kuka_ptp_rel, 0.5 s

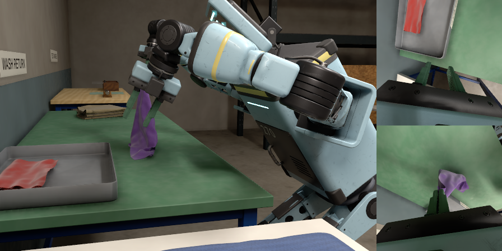R joints 146 68 -70 91 100 -112 -28, 497 -440 285, 26 13 -96, -80 58 -15, 2. L joints 141 53 -83 96 -84 80 -48, 604 260 211, 41 -27 -87, -90 0 -43, 41. Torso joints 287. Base. Camera 682 1134 339, -22 -96 -17, -97 23 1

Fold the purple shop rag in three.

R: PTP_REL {A1 -0.41, A2 -1.15, A3 0.54, A4 2.29, A5 0.79, A6 0.43, A7 3.55}
R: GRIP(1.7)
SET_base({forward 0.0, left -18.1, turn_left 0.00})
